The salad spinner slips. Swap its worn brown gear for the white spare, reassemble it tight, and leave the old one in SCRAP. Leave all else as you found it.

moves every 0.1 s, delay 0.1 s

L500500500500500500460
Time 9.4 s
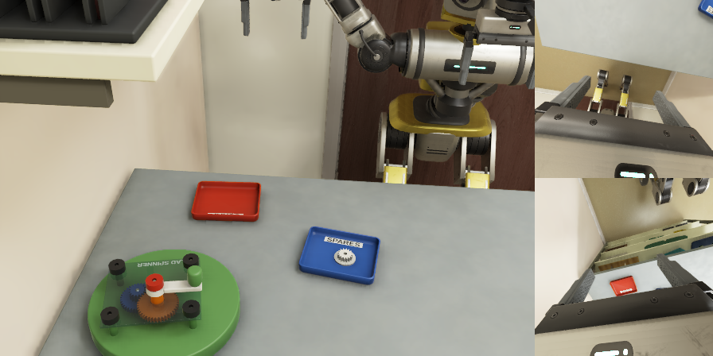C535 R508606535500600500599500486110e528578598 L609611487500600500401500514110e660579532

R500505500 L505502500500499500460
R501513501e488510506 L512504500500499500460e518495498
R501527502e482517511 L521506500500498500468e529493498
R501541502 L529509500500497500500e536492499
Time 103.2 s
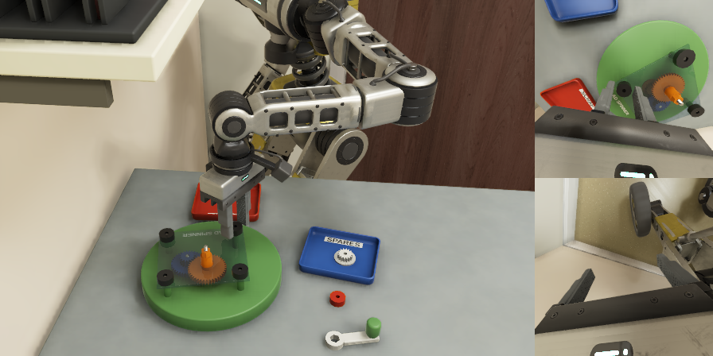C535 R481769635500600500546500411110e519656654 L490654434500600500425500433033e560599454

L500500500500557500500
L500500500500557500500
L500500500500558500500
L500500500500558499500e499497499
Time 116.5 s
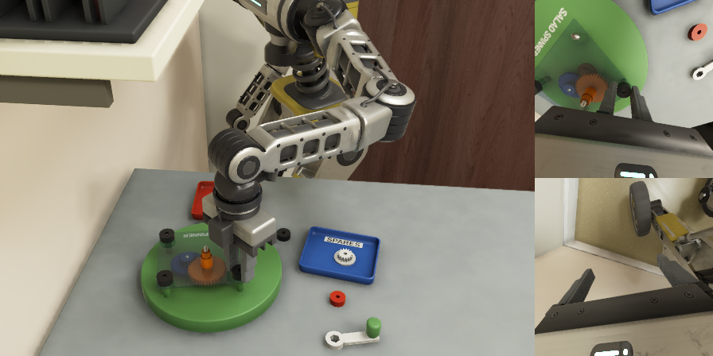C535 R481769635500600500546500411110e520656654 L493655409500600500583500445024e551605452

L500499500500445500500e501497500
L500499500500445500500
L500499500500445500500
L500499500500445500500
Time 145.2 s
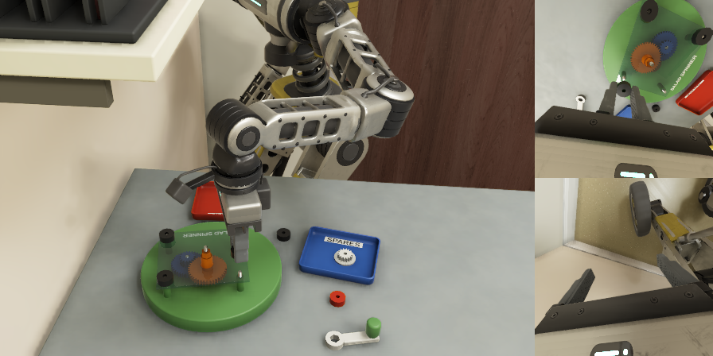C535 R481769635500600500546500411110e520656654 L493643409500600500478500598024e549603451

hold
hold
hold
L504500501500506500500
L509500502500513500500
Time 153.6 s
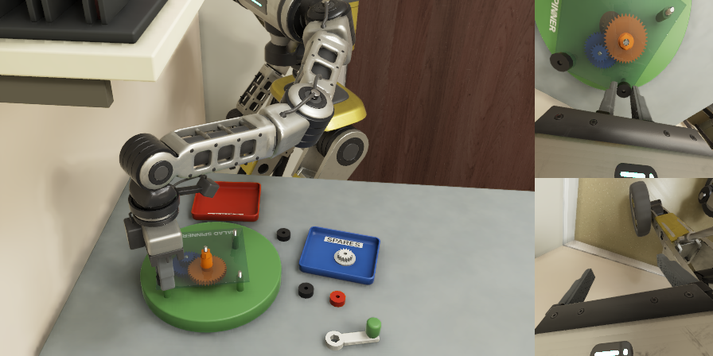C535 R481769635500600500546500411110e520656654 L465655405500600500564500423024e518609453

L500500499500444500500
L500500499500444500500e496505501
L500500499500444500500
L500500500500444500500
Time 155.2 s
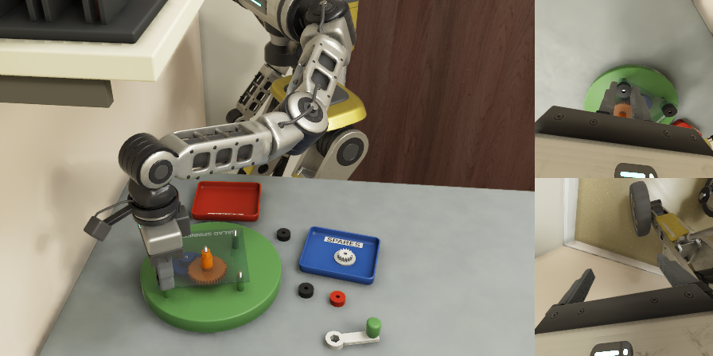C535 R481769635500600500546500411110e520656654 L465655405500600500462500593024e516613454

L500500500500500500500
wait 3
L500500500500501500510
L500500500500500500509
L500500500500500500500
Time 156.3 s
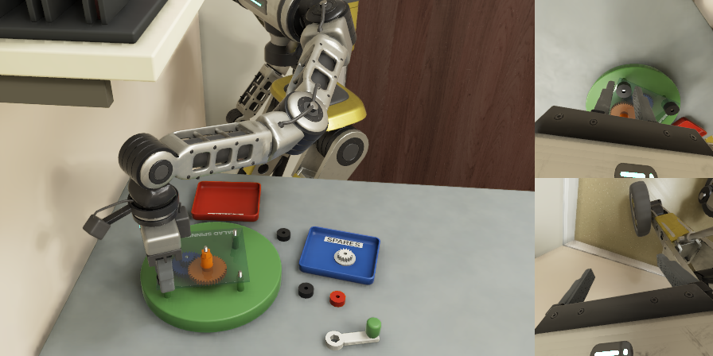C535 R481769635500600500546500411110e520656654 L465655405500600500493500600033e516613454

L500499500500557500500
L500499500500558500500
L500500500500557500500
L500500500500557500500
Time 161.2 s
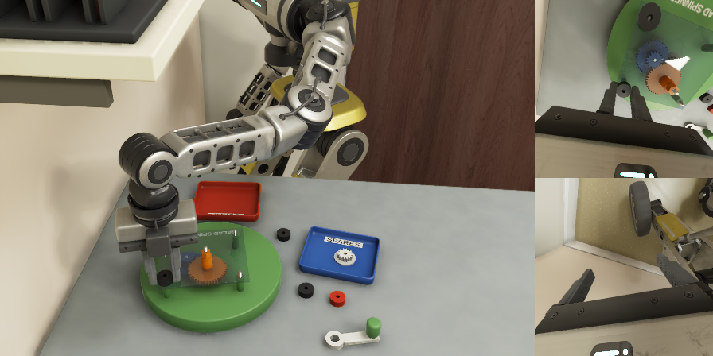C535 R481769635500600500546500411110e520656654 L465655405500600500592500540024e517610453

L500500500500443500500
L500500500500443500500e497506502
L500500500500442500500
L500500500500442500500
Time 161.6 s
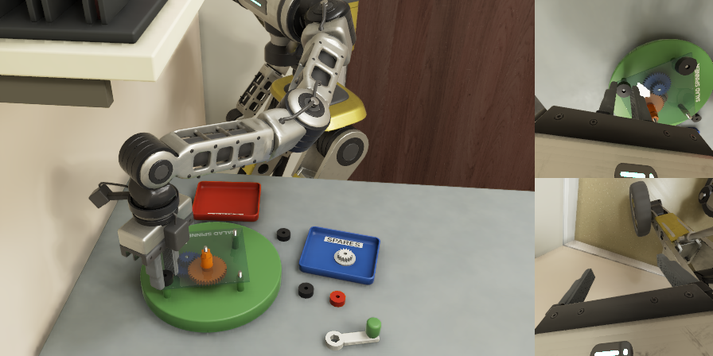C535 R481769635500600500546500411110e520656654 L465654405500600500517500598024e516612453

L500500500500443500500
L500500500500452500500
L500500500500473500500
hold
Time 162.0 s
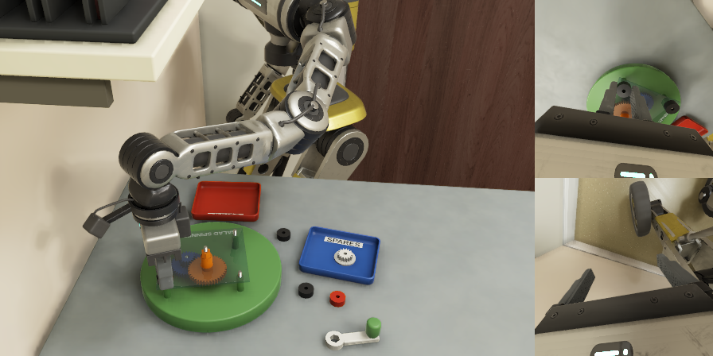C535 R481769635500600500546500411110e520656654 L465654405500600500462500593024e516613454

hold
L500500500500500500510
L500500500500500500509
L500500500500502500500
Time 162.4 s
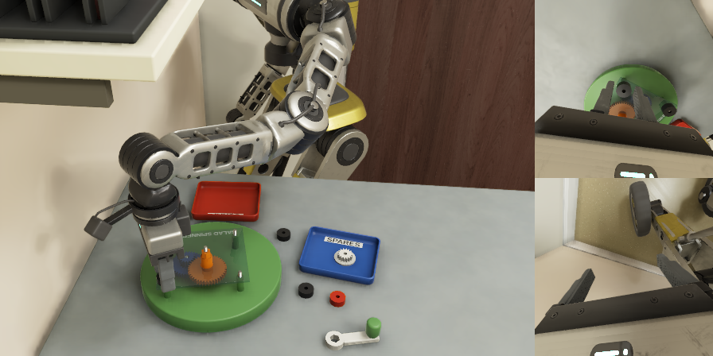C535 R481769635500600500546500411110e520656654 L465654405500600500462500593033e516613454

L500500500500520500500
L500499500500543500500
L500499500500555500500
L500499500500557500500
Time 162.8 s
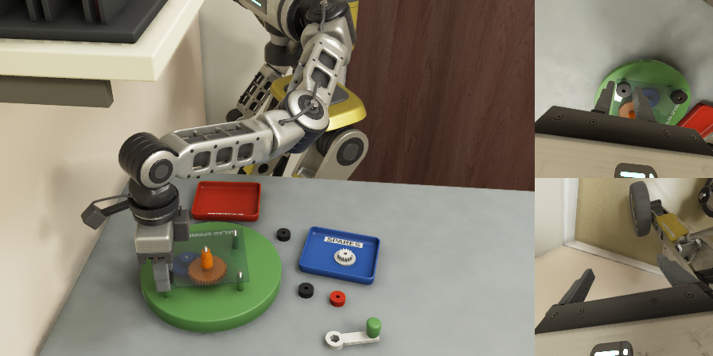C535 R481769635500600500546500411110e520656654 L465654405500600500525500597033e516612453

L500500500500557500500
L500500500500557500500
L500500500500558500500
L500500500500558500500
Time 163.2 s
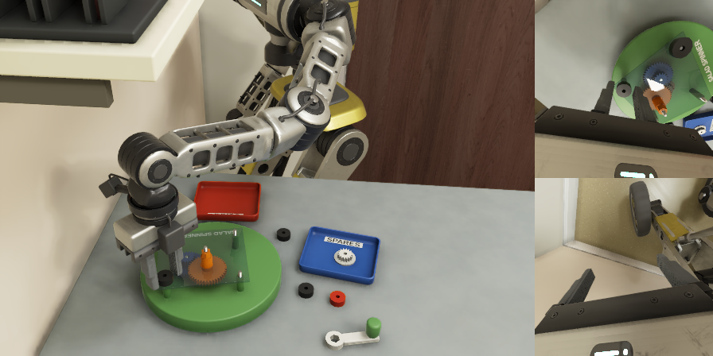C535 R481769635500600500546500411110e520656654 L465654405500600500590500543033e517610453

L500500500500557500500
L500500500500557500500
L500500500500558500500
L500500500500558501500
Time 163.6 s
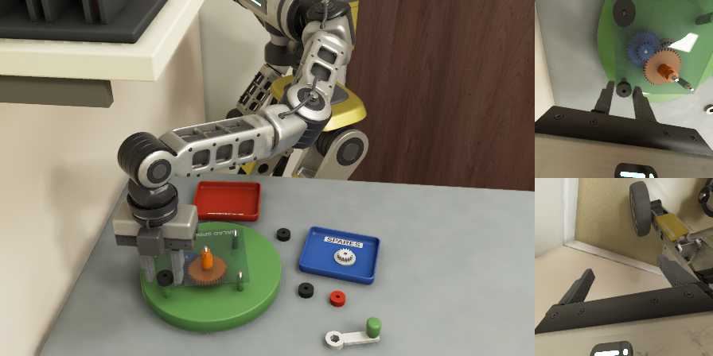C535 R481769635500600500546500411110e520656654 L465654405501600500595500468033e517609453

L500500500500557501500
L500500499500557500500
L500500500500558500500
L500500500500558500500
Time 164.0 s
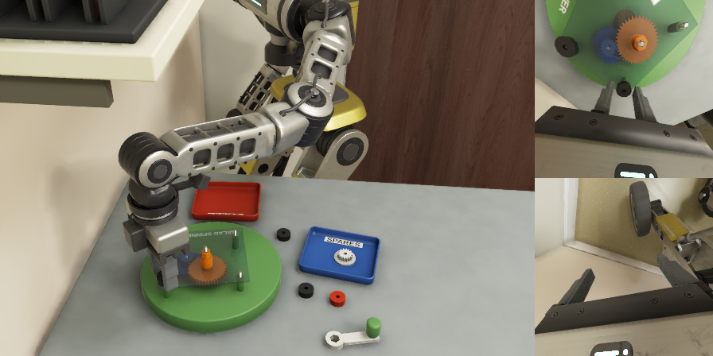C535 R481769635500600500546500411110e520656654 L465654405500600500537500407033e518608452

L500499500500557500500
L500500500500557500500
L500500500500558500500
L500500500500558500500
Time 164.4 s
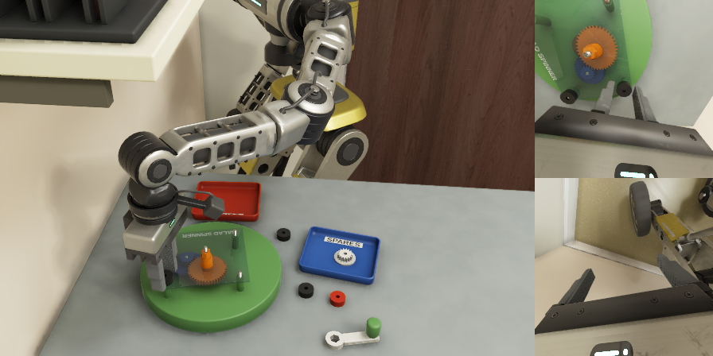C535 R481769635500600500546500411110e520656654 L465654405500600500453500412033e519607452

L500500500500558500500
L500500500500557500500
L500500500500557500500
L500500500500556500500
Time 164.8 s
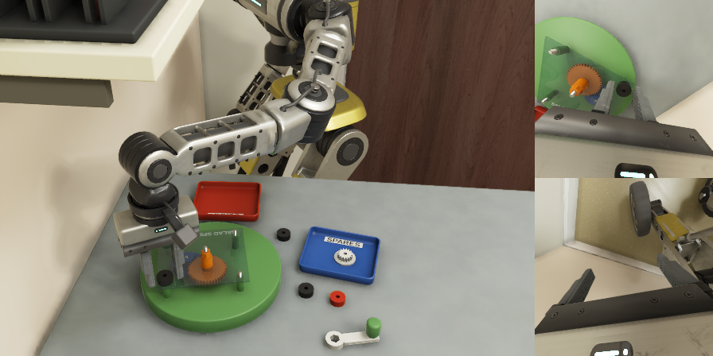C535 R481769635500600500546500411110e520656654 L465654405500600500402500480033e519606452

L500500500500538500500
L500500500500515500500
hold
hold
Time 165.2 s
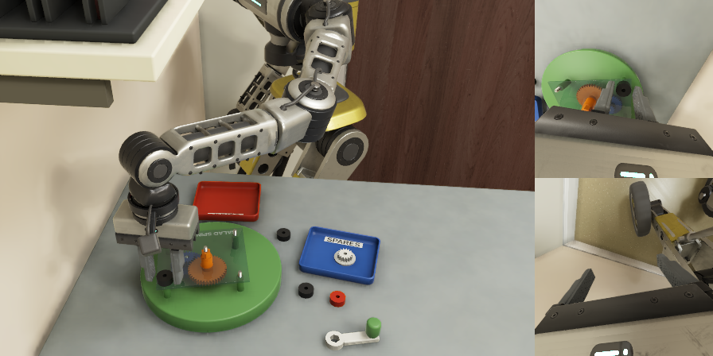C535 R481769635500600500546500411110e520656654 L465654405500600500401500514033e519606452

L500500500500500500467
hold
hold
hold
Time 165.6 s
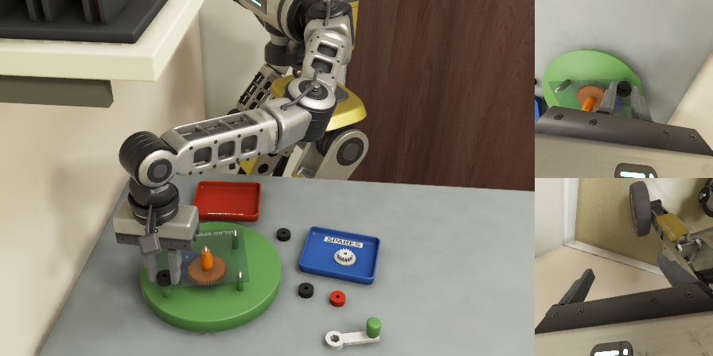C535 R481769635500600500546500411110e520656654 L465654405500600500401500514024e519606452

L500500500500491500500
L500500500500468500500
L500500500500450500500
L500500500500444500500e498505501
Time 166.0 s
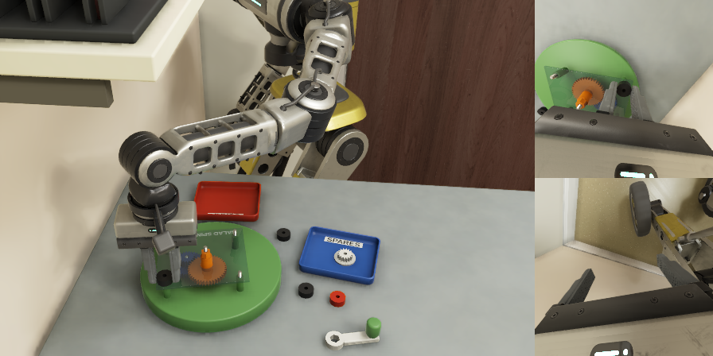C535 R481769635500600500546500411110e520656654 L465654405500600500407500462024e519606452

L500500500500442500500
L500500500500442500500
L500500500500443500500
L500500500500443500500
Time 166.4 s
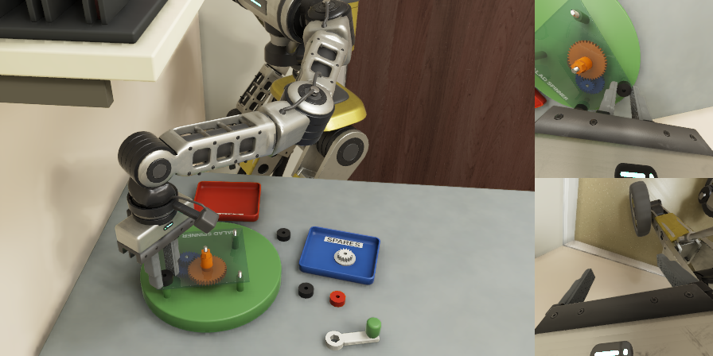C535 R481769635500600500546500411110e520656654 L465654405500600500459500409024e518608452

L500500500500442500500
L500500500500442500500
L501500500500442500500
L501500500500442500500
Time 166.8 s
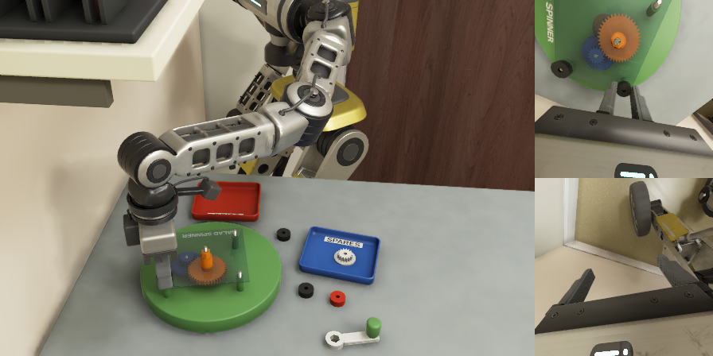C535 R481769635500600500546500411110e520656654 L465654405500600500544500410024e518608452

L500500500500443500500
L500500500500443500500
L500500500500442500500
L500500501500442500500
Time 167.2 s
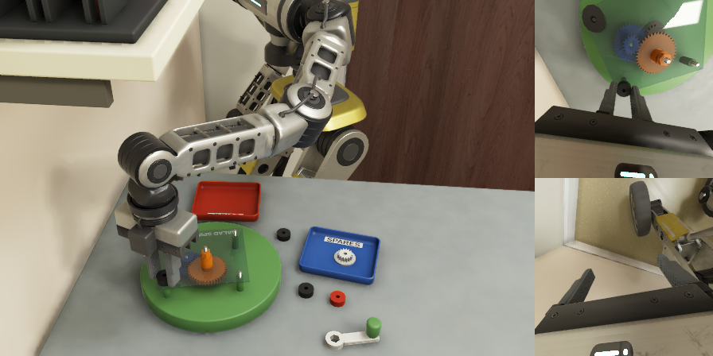C535 R481769635500600500546500411110e520656654 L465654405500600500597500476024e517609453

L500500501500442500500
L500500501500443500500
L500500501500443500500
L500500501500442499500e496505502
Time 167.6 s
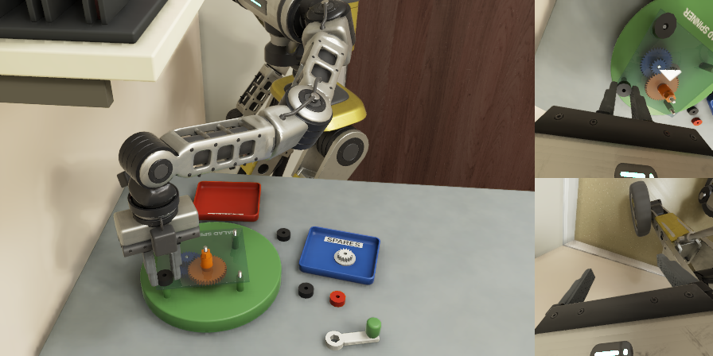C535 R481769635500600500546500411110e520656654 L465654405500600500581500559024e518610453

L500500500500442500500
L500500500500443500500
L500500500500443500500
L500500500500442500500
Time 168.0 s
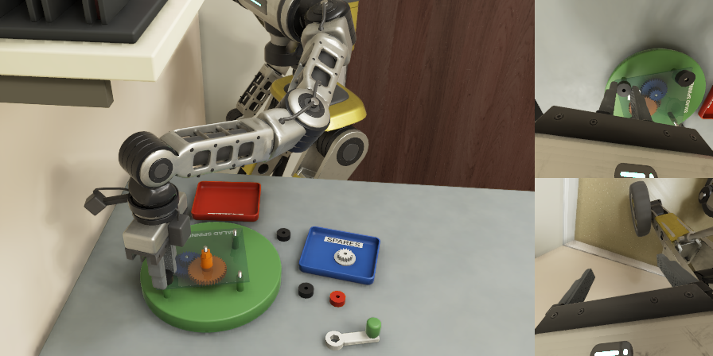C535 R481769635500600500546500411110e520656654 L465654405500600500496500600024e517612453

L500500500500451500500
L500500500500474500500
hold
L500500500500499500500
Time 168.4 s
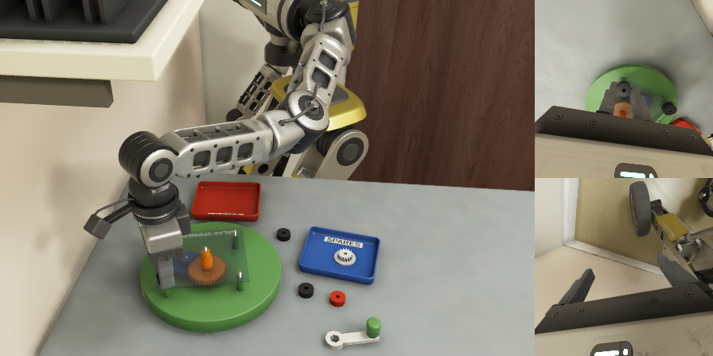C535 R481769635500600500546500411110e520656654 L465654405500600500463500593024e516612454

hold
hold
L500500500500500500510
L500500500500500500509
hold
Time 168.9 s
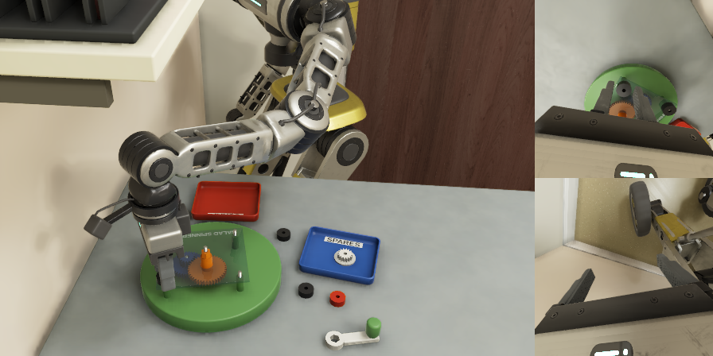C535 R481769635500600500546500411110e520656654 L465654405500600500462500593033e516612454

hold
L500500500500509500500
L500500500500531500500
L500500500500550500500
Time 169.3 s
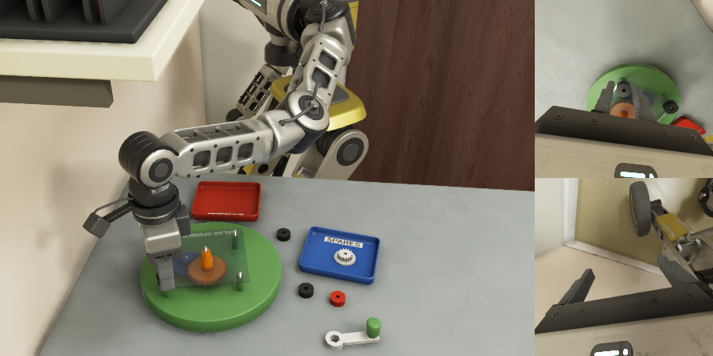C535 R481769635500600500546500411110e520656654 L465654405500600500493500600033e516612453

L500500500500557500500
L500500500500557500500
L500500500500557500500
L500500500500558500500
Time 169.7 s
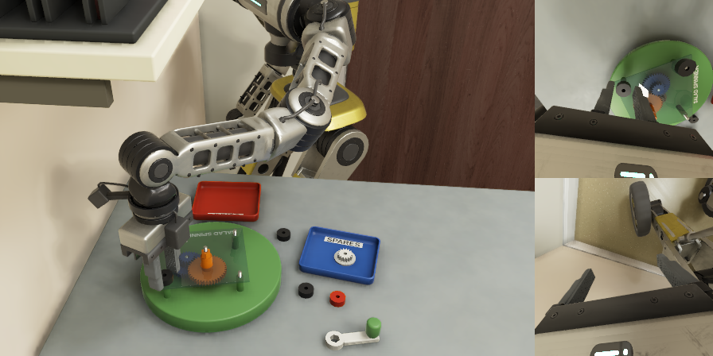C535 R481769635500600500546500411110e520656654 L465654405500600500564500577033e517611453

L500499500500558500500
L500500500500557500500
L500500500500557500500
L500500500500558500500
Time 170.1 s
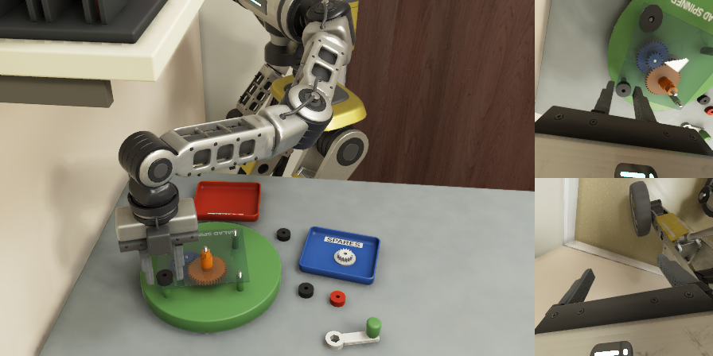C535 R481769635500600500546500411110e520656654 L465654405500600500600500501033e518609453

L500500500500558500500
L500500499500557500500
L500500500500557500500
L500500500500558500500
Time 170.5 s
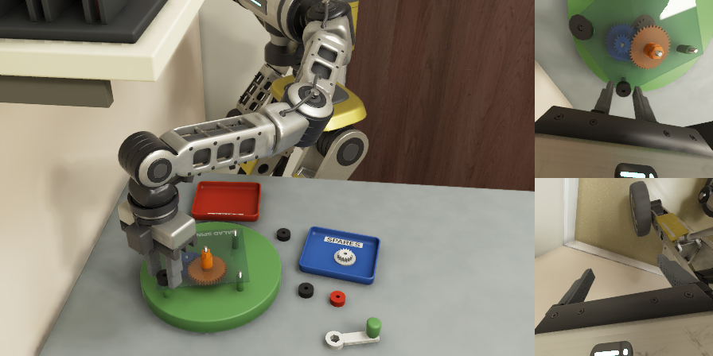C535 R481769635500600500546500411110e520656654 L465654405500600500556500417033e518608452

L500500500500558500500
L499500500500557500500
L499500500500557500500
L500500500500558500500
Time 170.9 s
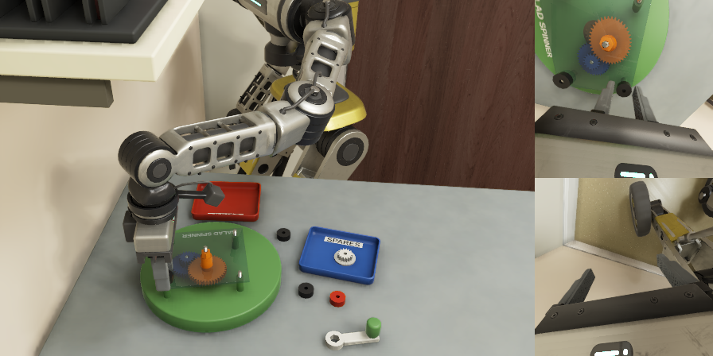C535 R481769635500600500546500411110e520656654 L464654405500600500484500401033e518607452

L501500500500558500500
L500499500500558500500
L500500500500557500500
L500500500501557500500
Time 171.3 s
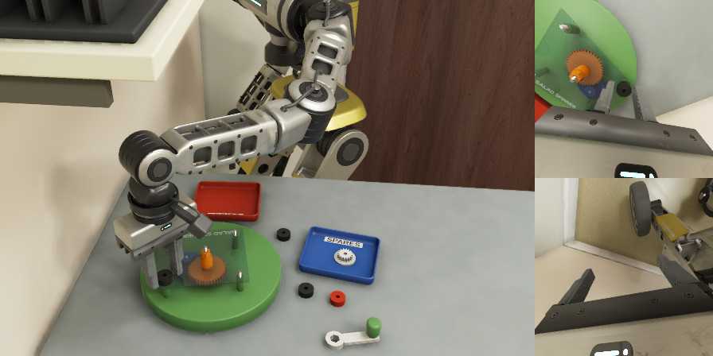C535 R481769635500600500546500411110e520656654 L465654405500600499414500449033e519606452

L500500500500558500500
L500500500500549500500
L500500500500526500500
hold
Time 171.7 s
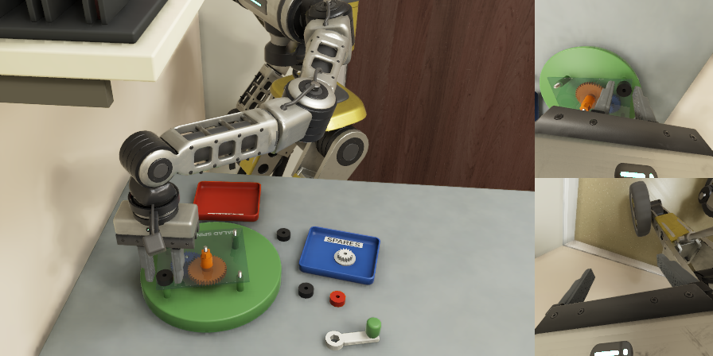C535 R481769635500600500546500411110e520656654 L465654405500600500401500513033e519606452

hold
hold
L500500500500500500467
hold
